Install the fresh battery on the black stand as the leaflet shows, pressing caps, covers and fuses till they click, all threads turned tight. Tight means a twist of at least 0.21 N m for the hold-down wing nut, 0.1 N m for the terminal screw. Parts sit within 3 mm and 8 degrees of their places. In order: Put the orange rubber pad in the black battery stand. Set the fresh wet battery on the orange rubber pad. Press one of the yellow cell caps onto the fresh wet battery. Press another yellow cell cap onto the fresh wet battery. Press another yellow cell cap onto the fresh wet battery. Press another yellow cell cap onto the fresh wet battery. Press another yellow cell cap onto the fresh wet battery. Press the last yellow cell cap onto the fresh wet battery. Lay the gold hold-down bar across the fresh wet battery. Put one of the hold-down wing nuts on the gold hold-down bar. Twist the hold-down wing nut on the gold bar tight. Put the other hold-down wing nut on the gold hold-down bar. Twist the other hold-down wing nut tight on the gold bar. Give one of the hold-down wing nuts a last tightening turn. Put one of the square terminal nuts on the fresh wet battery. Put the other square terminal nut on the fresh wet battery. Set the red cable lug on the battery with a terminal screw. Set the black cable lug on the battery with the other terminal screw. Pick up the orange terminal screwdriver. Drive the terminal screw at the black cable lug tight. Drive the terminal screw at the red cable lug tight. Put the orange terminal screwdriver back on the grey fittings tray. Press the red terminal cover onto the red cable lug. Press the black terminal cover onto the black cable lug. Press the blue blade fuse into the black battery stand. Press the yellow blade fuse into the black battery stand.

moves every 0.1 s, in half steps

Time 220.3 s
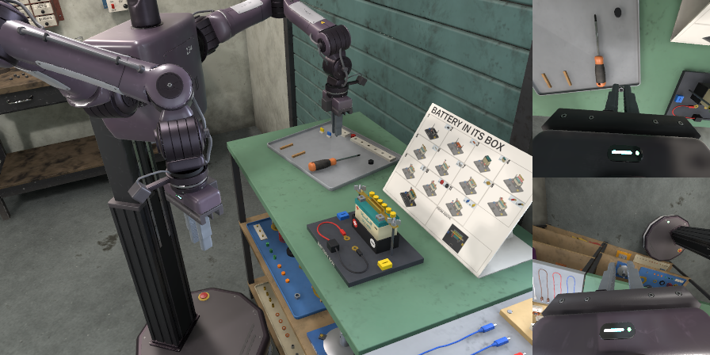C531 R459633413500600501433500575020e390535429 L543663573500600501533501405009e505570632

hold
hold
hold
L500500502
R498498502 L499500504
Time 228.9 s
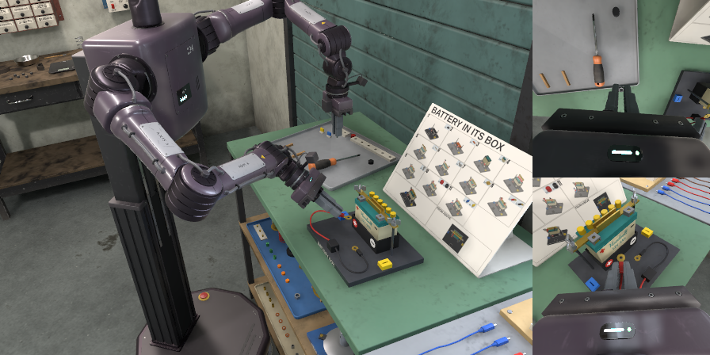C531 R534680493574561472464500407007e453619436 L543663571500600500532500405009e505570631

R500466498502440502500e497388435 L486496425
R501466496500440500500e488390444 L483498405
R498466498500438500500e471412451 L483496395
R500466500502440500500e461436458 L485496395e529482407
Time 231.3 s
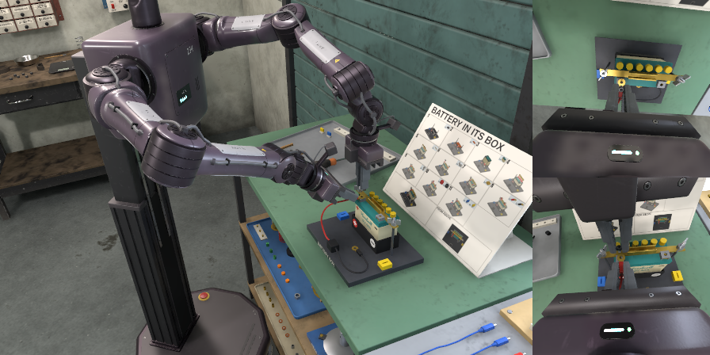C531 R544670496574562526533500405007e451591423 L549664498500600500532500405009e510573559

hold
hold
R497500504 L497508504
R497500508 L495518505
L495520505
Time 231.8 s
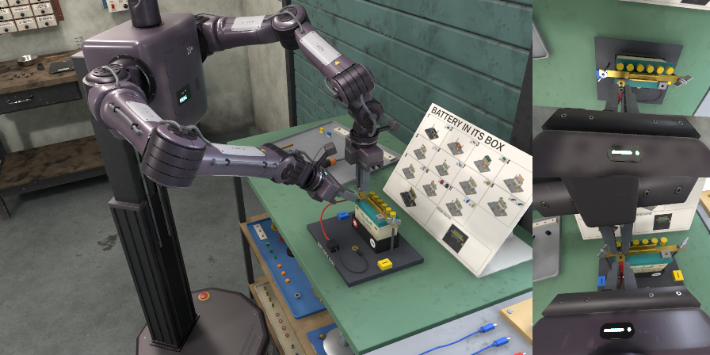C531 R543670496574562526533500405007e451591423 L549666498500600500532500405009e511575559

L497516506
L497510506
L495502503500498500500
L495498503
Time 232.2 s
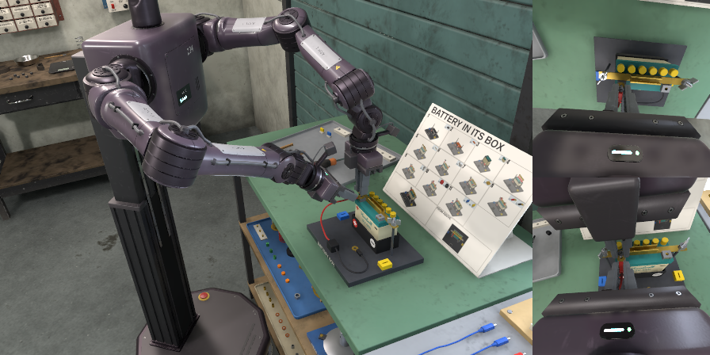C531 R543670497574562526533500406007e451591423 L549669498500600500533500406009e511576559

hold
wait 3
R499500504 L499498506
hold
hold
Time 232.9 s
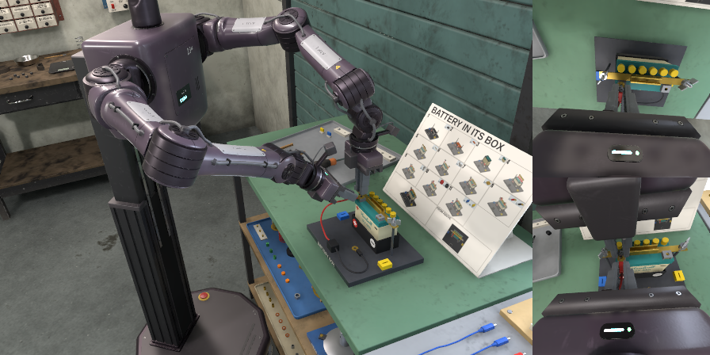C531 R543671497574562526533500405007e452591423 L549669498500600500533500406009e511576559

hold
R498498502
L495500503
L495506503
R498500502 L495512503
L496510501
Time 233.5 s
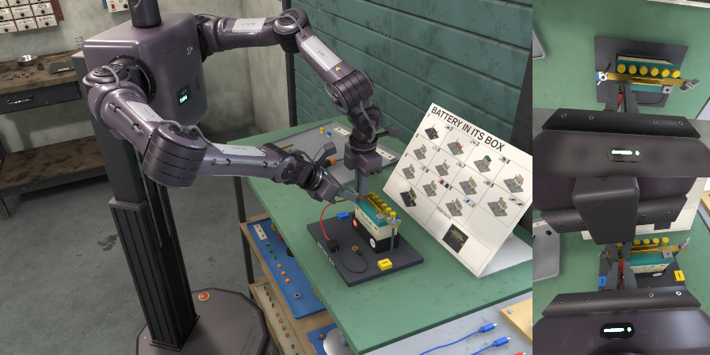C531 R543671497574562526533500406007e451591423 L549670499500600500533500406009e511577559

L496506501
L496508501
L496510501498502500500
L498512502
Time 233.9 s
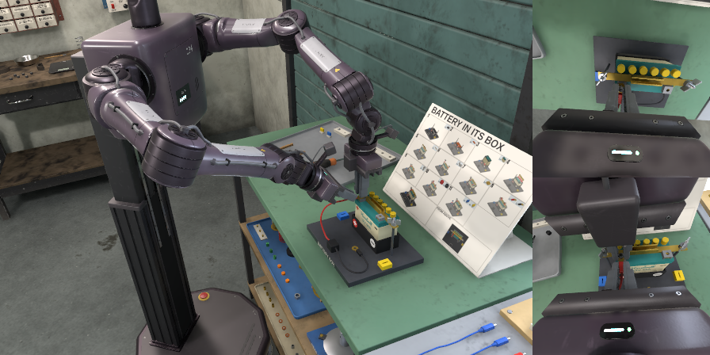C531 R543671497574562526533500405007e451591423 L549671498501600500533499406010e511577559

L497504506500504500500
L497504506500520500500
L497504506500534500500
L497504506500524500500
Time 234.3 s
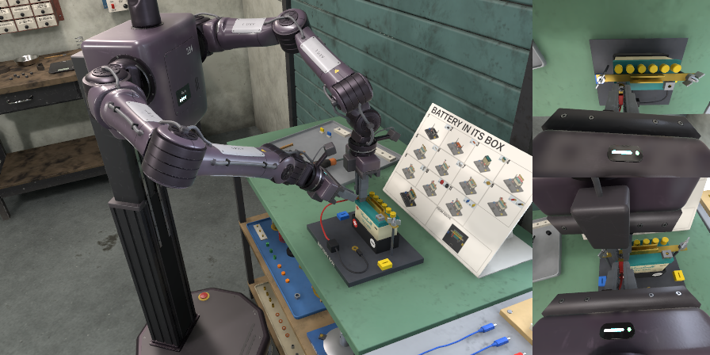C531 R543671497574562526533500405007e451591423 L549671498501600499520499402009e511577559

hold
hold
L497498506
L497494506
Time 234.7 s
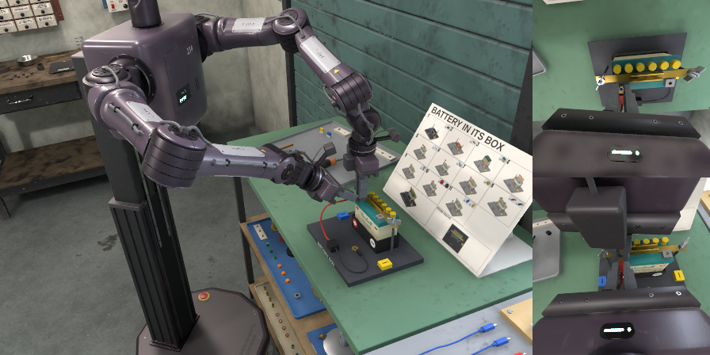C531 R543671497574562526533500406007e451591423 L549671498500600499516499401009e511576559

hold
L497492506
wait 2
R500500502500500500513 L497492506500500500512
hold
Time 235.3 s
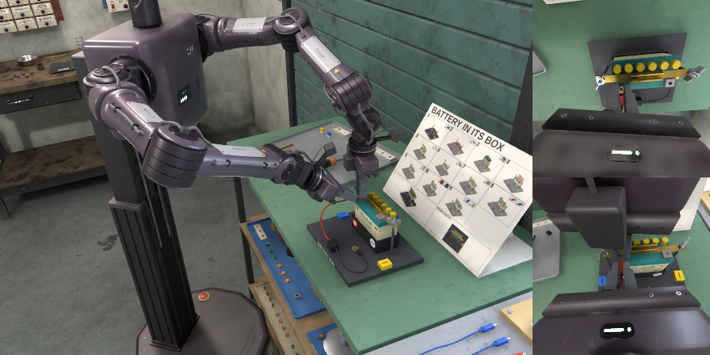C531 R543671496574562526533501406007e451591423 L549671498500600499516499401009e511576560

R498500502
hold
hold
hold
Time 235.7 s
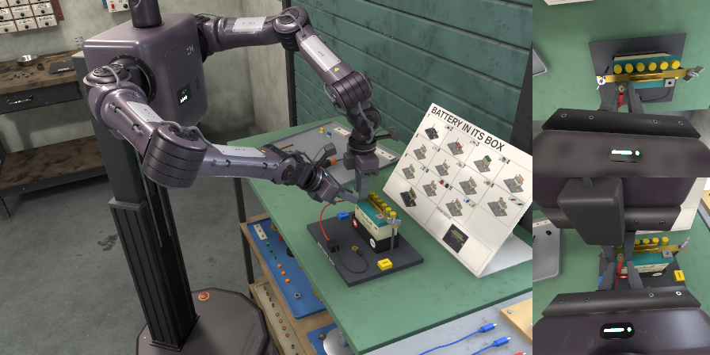C531 R543671496574562526533501406020e451591423 L549670498501600499516499401021e511576560

hold
hold
L498500502
hold
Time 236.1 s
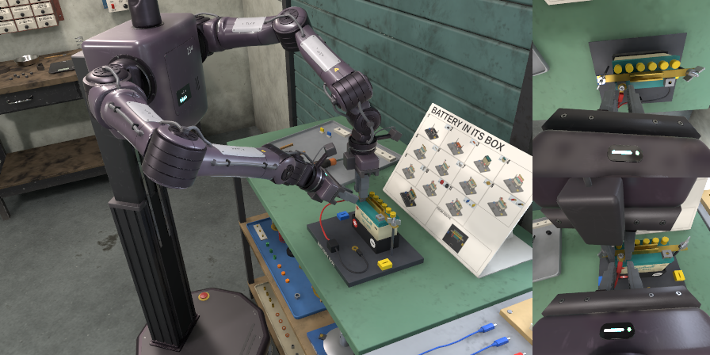C531 R543671496574562526533501406020e451591423 L549671498500600499516499401021e511576560

hold
R486486498 L497478504
R473476492 L497458510
R462470484 L489456537500500500500
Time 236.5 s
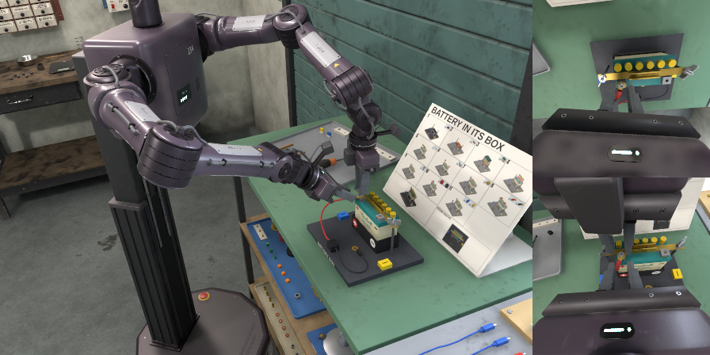C531 R541669495574562526533501406020e449590421 L549666499500600499516499401021e511573561

R457466478 L482468568
R456464466 L479482592e521472592
R458466456 L479492608
R463474460 L482502613
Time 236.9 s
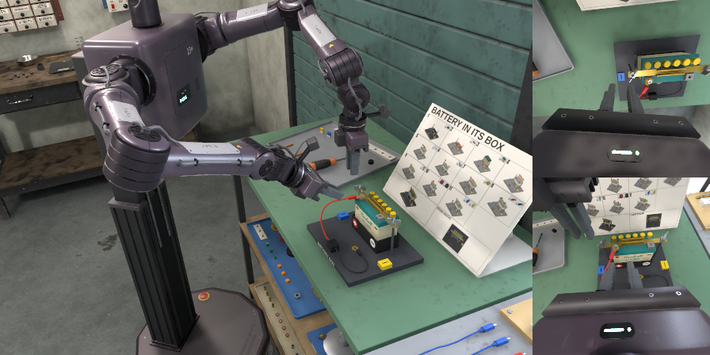C531 R531661487574562526533501406020e436586414 L545662517501600499516499401021e516567582

R474482472 L488508611
R488490486 L498514613502496500500
R497496495 L504518612
L509522610500496502500e486504581
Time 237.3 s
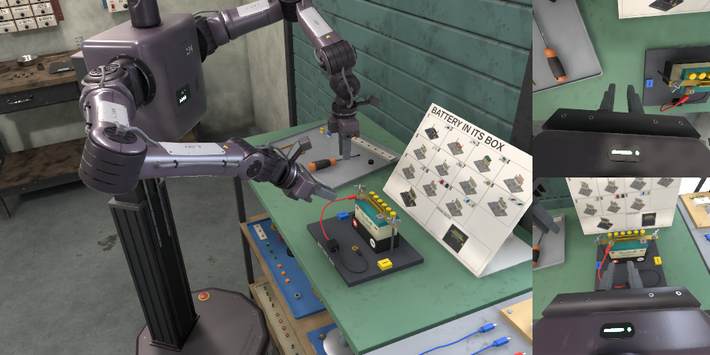C531 R528659483574562526533501406020e430585412 L544665541501600500518500402021e515567604

L511522611500496502500e481502578
L509522610500496500500
R498498502 L509522608500496500500
L509522608500496500500
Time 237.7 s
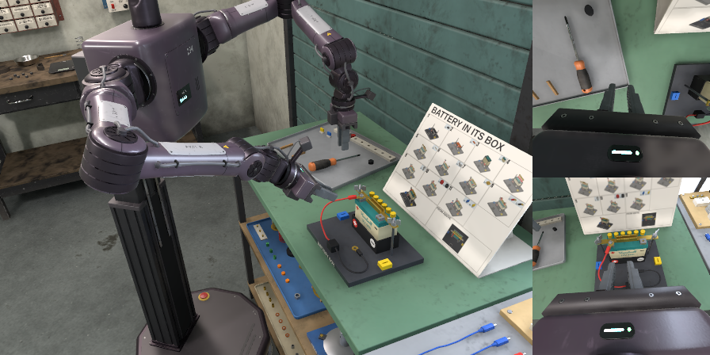C531 R528659483574562526533501406020e430585412 L547670565500600499521499402021e510569622

L511522609502496500500e471528565
L509522610502494500500
L509522608
L509522606500496498500e465526550
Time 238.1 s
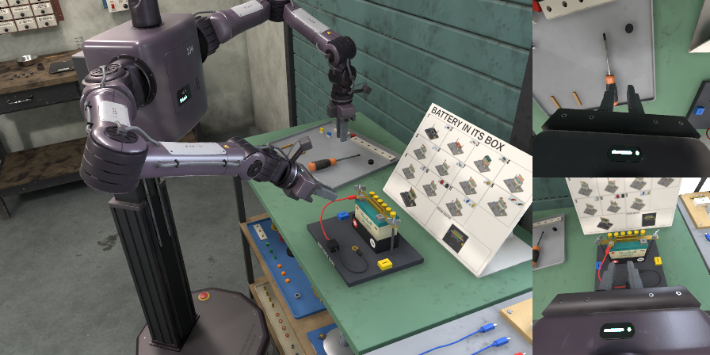C531 R528659484574562526533501406020e430585412 L549675589500600500524500403021e501574637

L511520607500496498500e463528547
L509522608500496500500e466526540
L509522608500496500500e471524530
L509522608502496500500
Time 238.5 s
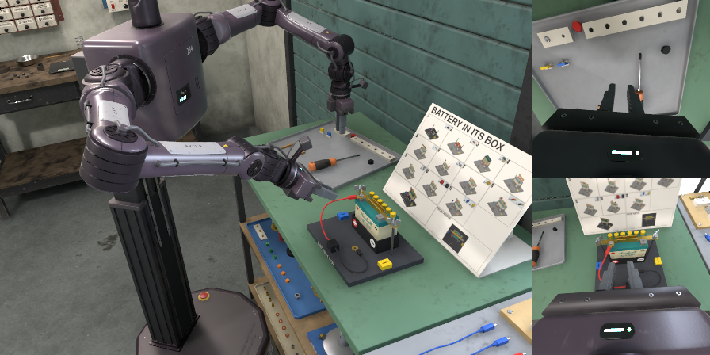C531 R528659484574562526533500406020e430585412 L552681613500600499527499404021e493580647

L509520608502496500500
L509520606500494498500
L509522606
L509520606500496500500
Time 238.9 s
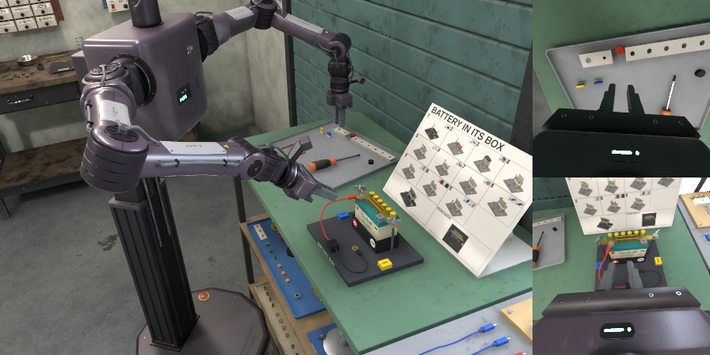C531 R528659484574562526533500406020e430585412 L554686637500600499531499405021e488582651

L510520598502496500500
L507520576
L503516549500498498500
L499508522
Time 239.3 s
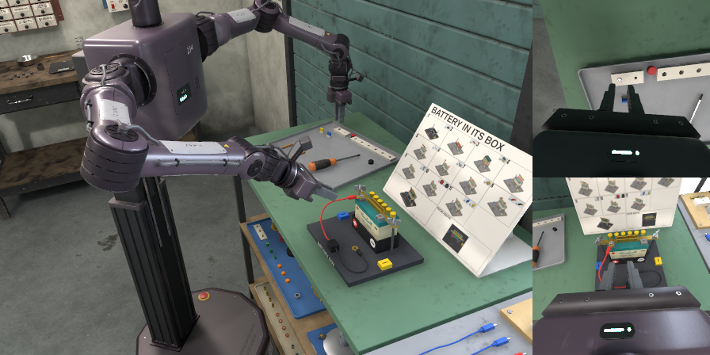C531 R528659484574562526533500406020e430585412 L556691654500600499533500405021e490585649

L497500506
hold
hold
hold
hold
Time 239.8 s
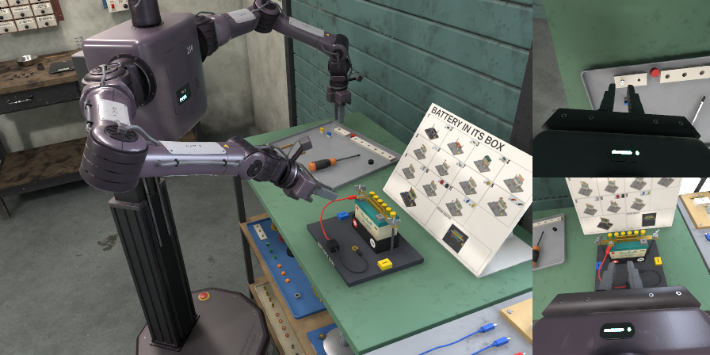C531 R528659484574562526533500406020e430585412 L556691655500600500533499406021e490585649

L497498495
R497498495 L497498492
hold
hold
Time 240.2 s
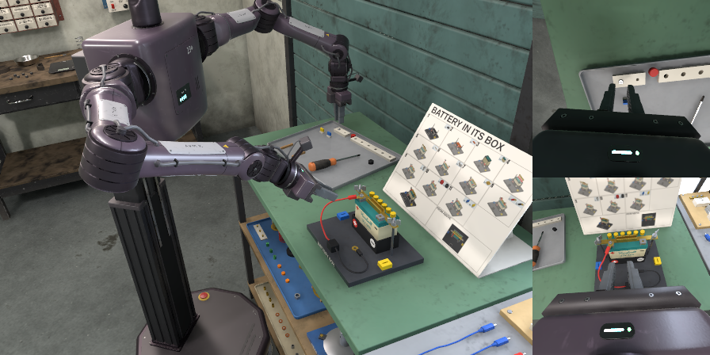C531 R528659483574562526533500406020e430585412 L556691654500600500533500406021e490585649

hold
L496516499
L496532499502500500500
L498536500
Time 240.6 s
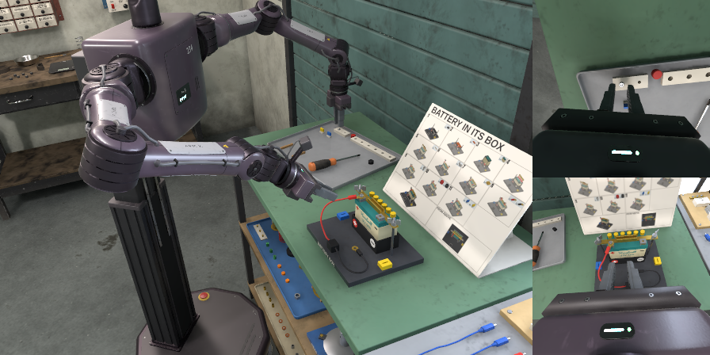C531 R528659483574562526533500406020e430585412 L556696654500600500533500406021e491586648

L498532498500500500500
L496518497
hold
L496496499
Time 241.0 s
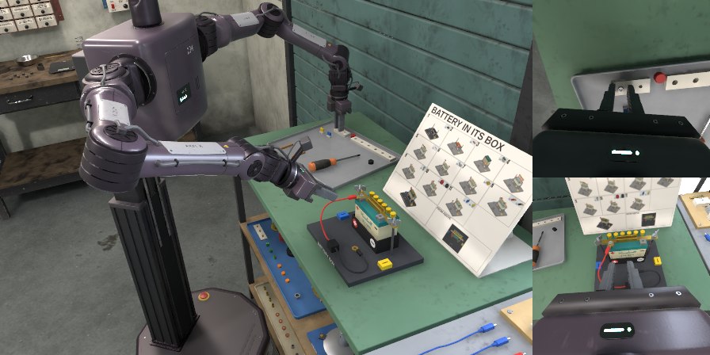C531 R528659483574562526533500406020e430585412 L556700654500600500533500406021e493588647

L496496499500500500479
hold
R498500498
hold
hold
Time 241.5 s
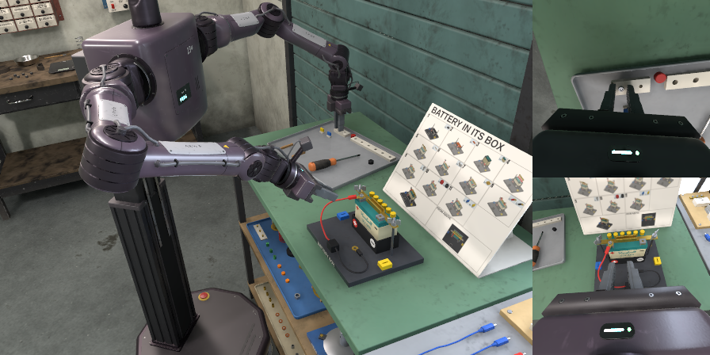C531 R528659483574562526533500406020e430585412 L556699654500600500533500406013e493588646

hold
hold
hold
R475500503500488500500 L498476500
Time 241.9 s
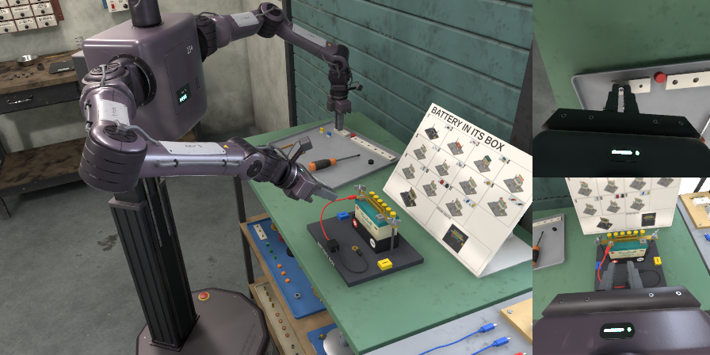C531 R528659483574562527534500406020e430585412 L556699654500600500533500406009e493588646

R453500505500476500500 L497452493
R428502510500462500500 L494432473500502500500
R411504512500454498500 L491426448500504500500
R422502509500460498500 L491440422500508500500
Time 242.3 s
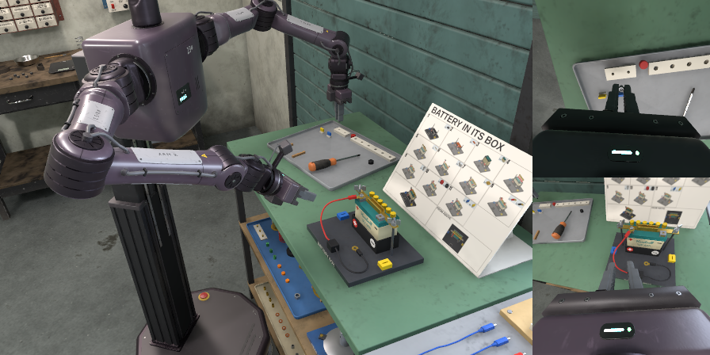C531 R512660486564561546559500419020e416585409 L555685647500600500531500405009e488584651

R445502506500470500500 L491460404500510500500
R473502504500484500500 L492474398500510500500
L493476396500510502500
L491474396500510500500
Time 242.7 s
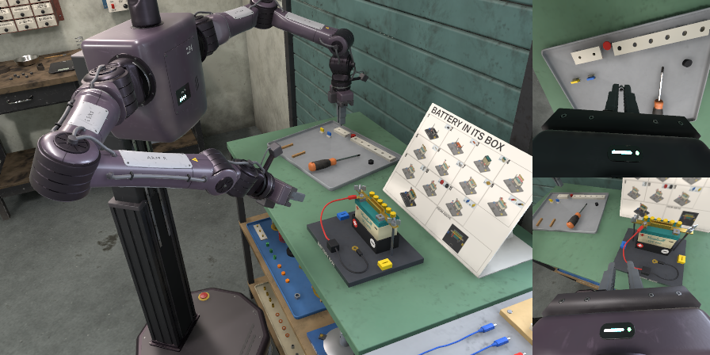C531 R507660486559561553567500426020e411585409 L554679624500600500523500403009e489582650

R498498500 L489472395500510500500
L489470395500510500500
L489472395498510500500
L489474395500510500500
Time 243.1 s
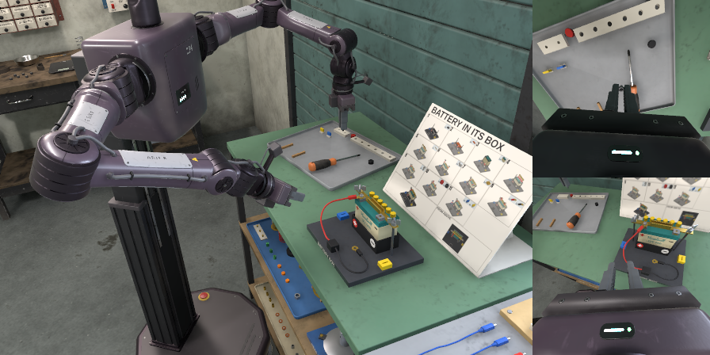C531 R507660487559561553567500426020e411585409 L552674604500600500517500401009e495580645

L491474396500510500500e543484452
Re510494501 L491472396500510502500e544478446
L490472398500510502500e543474441
L490472398498510500500e542474433
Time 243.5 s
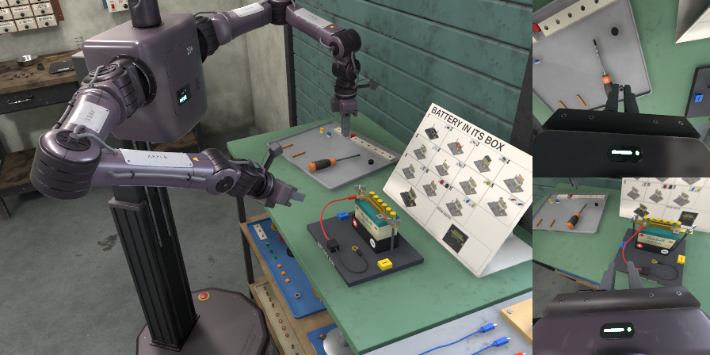C531 R507660486559561553567500426020e412584409 L551668579500600501508501400009e504576634

L490472398498510500500e538468429
L488474397500510500500e535466422
L490474398500510500500e532474420
L490474400500510500500e528484417
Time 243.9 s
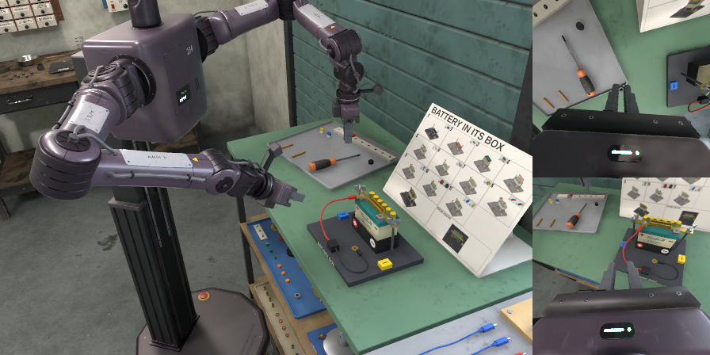C531 R507660486559561553567500426020e412584409 L549663559500600500501500400009e512569618

L492474402498510500500e520474414
L493478418498508500500e513474425
L492482440
L494490469500502500500
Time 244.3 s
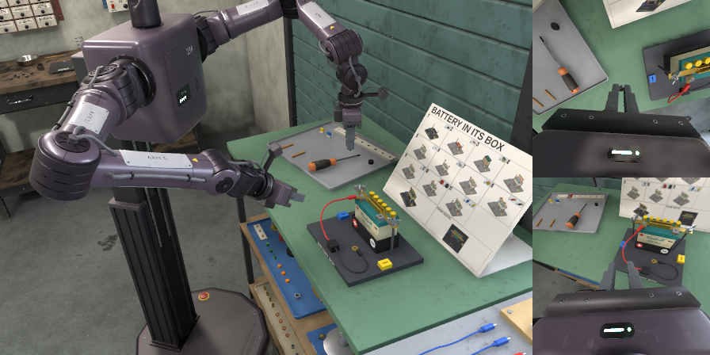C531 R507660486559561553567500426020e411584409 L548658539500600500496500400009e515565603

L497498493500502500500
hold
hold
hold
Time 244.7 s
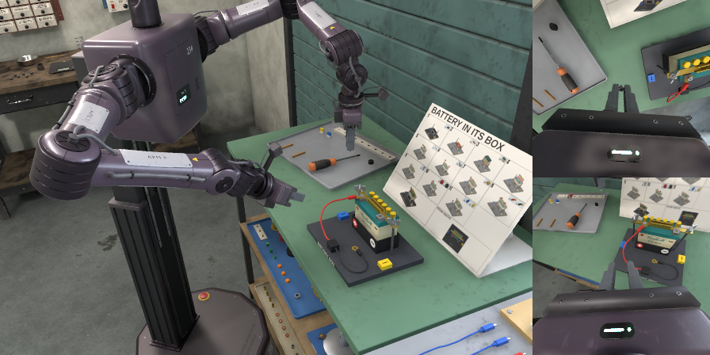C531 R507660486559561553567500426020e411584409 L548658539500600500495500400009e515565602

hold
L499498504
L499498506
R499500504
hold
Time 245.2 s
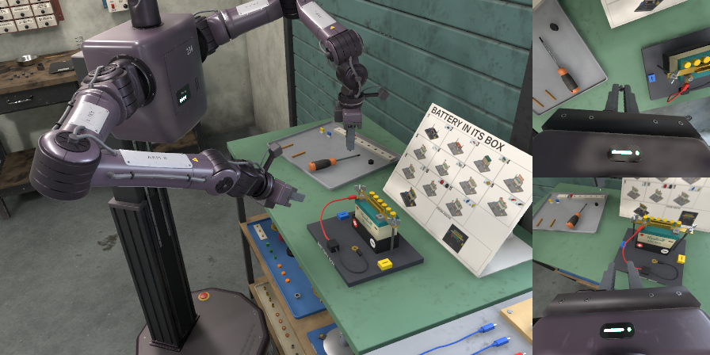C531 R507660486559561553567500426020e412584409 L548658539500600500495500400009e515565602

hold
R498498502
B500498502
B502491507
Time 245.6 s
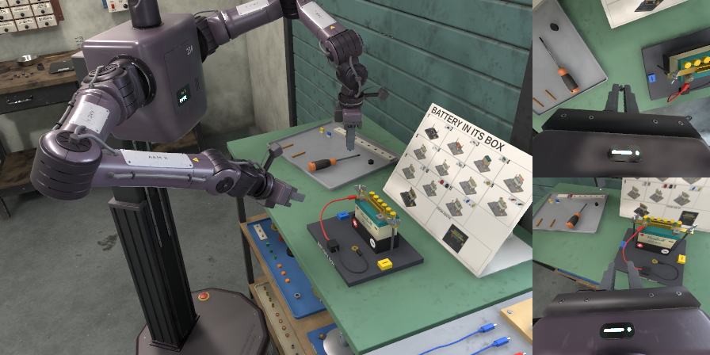C531 R507660486559561553567500426020e412584409 L548658540500600500495500400009e515565602

B505482514
B507472521
B509463527
B511455532
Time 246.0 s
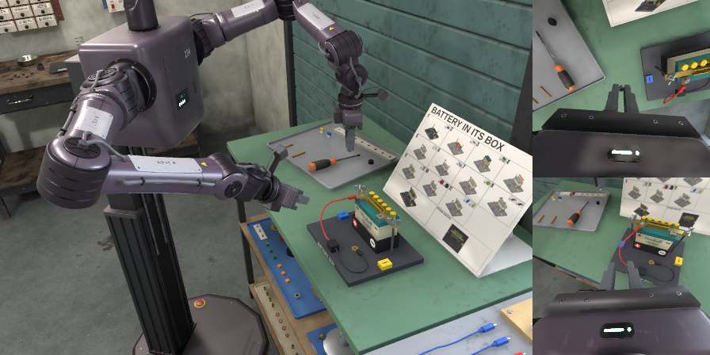C531 R510660482555562556571500430020e419584397 L547658537500600500501500400009e510565596

L496498497 B513450537
B514446541
B515444543
B516443543
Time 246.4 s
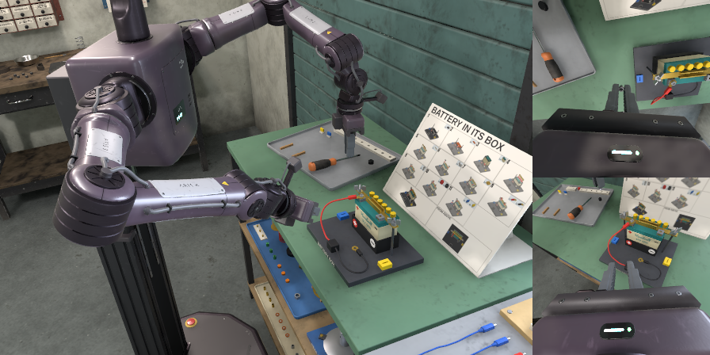C531 R515660469548561562579500439020e436584376 L546658529500600500513500401009e502565584

B516444542
B515446541
B513450538
B511455533
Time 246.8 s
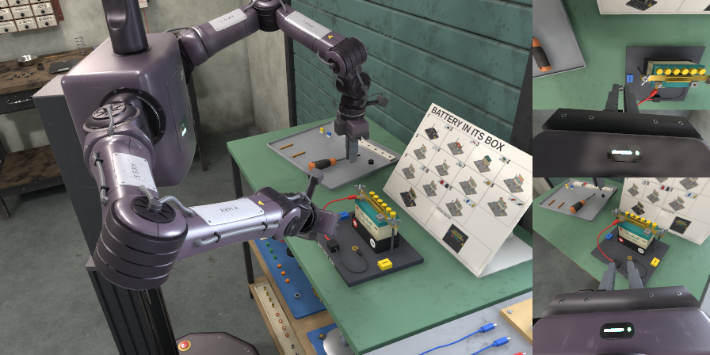C531 R524660458540561568586500449020e456584356 L546658521500600500526500403009e495565571

B509463528
B507471522
B505480515
B503489508
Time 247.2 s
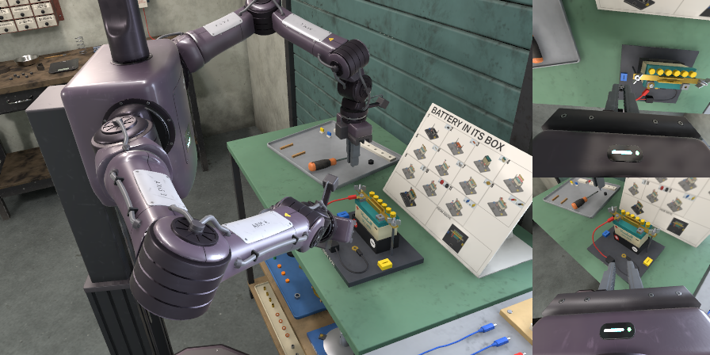C531 R528660453535561571590500456020e468584346 L546658517500600500532500405009e492565564

hold
hold
hold
hold
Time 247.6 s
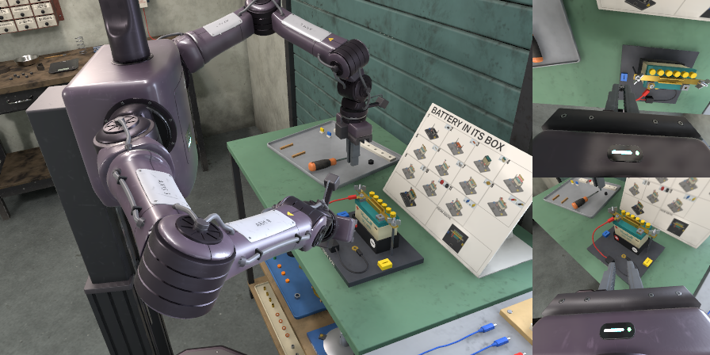C531 R528660453535561571590500456020e469584345 L546658518500600500533500405009e492565563

hold
hold
hold
hold
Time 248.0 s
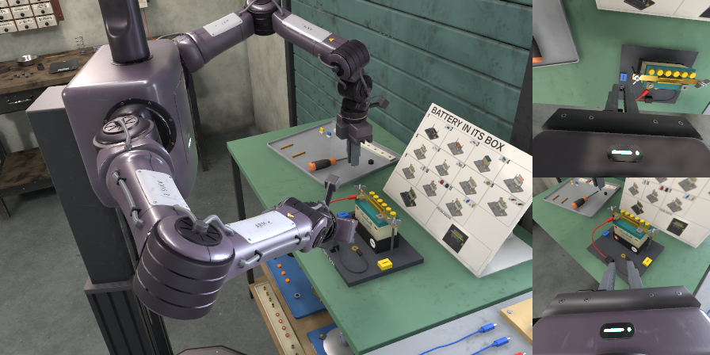C531 R529660452535561571590500456020e469584345 L546658517500600500533500405009e492565563

hold
R504516513500486500500
R513538522500470500500e553514528 Le503502496
R522556531500454500500e578522547
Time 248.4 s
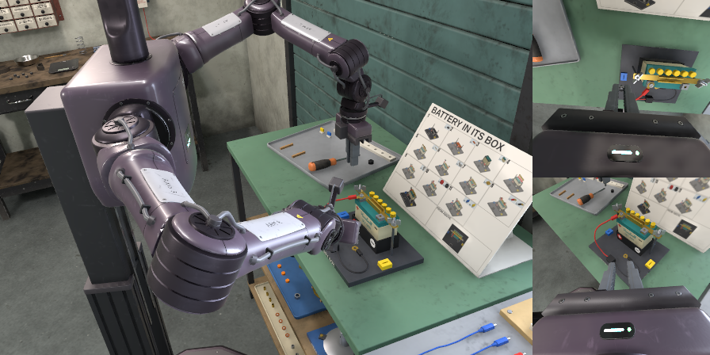C531 R530664455527561574594500466020e474585348 L546658517500600500533500405009e492565563

R525570538500444500500e599520571
R529574540500440500500e604524590
R525574540500442500500e597526603
R521566535498448500500
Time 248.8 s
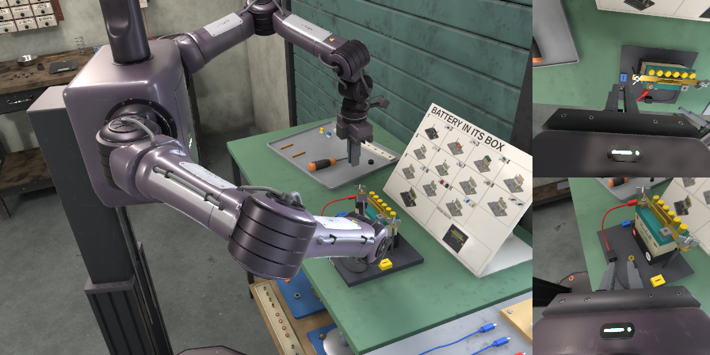C531 R536678462497561579600500504020e495590366 L546658517500600500533500405009e492565563

R522556529498458498500
R521542523500474498500
R520534517500490500500
R518528513
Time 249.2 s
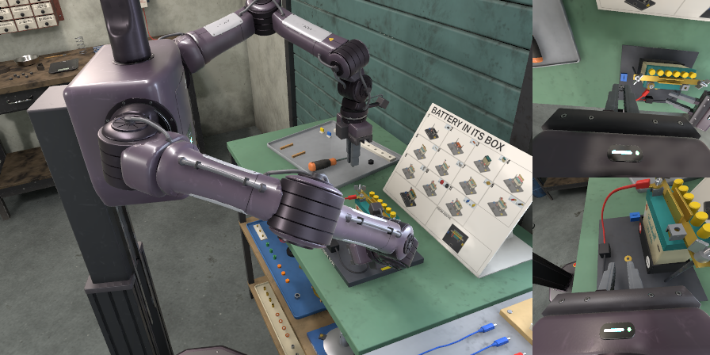C531 R541691469476561575595500531020e505596383 L546658517500600500533500405009e492565563

R514526514
R508522515
R502516514500500498479
R497508508
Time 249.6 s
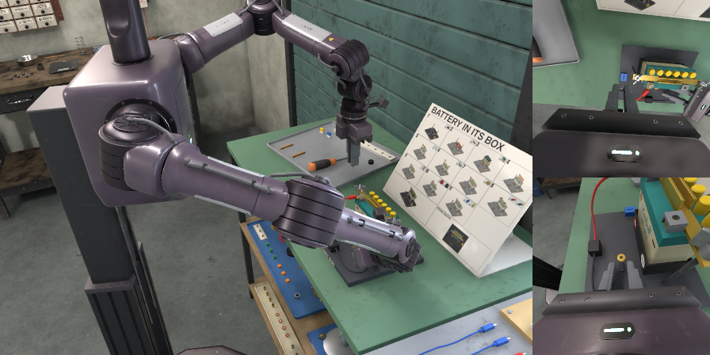C531 R544696472476561575595500531020e506601388 L546658517500600500533500405009e492565563

hold
R498498500
hold
hold
